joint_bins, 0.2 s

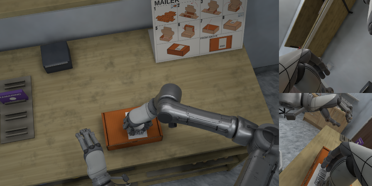R joints 48 56 -55 115 94 -59 -30, 530 -135 101, -10 5 -99, 3 100 5, 29, tips 15 28 134, 25 74 136, 7 74 135, -11 74 131. L joints 21 22 -66 133 103 92 -132, 514 61 197, 86 36 -36, -42 10 -90, 30, tips 15 -27 134, 25 -74 136, 7 -73 135, -11 -74 131. Torso joints 755. Base. Camera 162 -68 1298, 40 -8 -91, -20 -98 0

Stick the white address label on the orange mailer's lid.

128 126 126 126 126 127 128 73 128 128 128 128 128 128 128 128 128 128 128 128 128 128 128 128 128 128 128 74 128 128 128 128 128 128 128 128 128 128 128 128 128 128 128 128
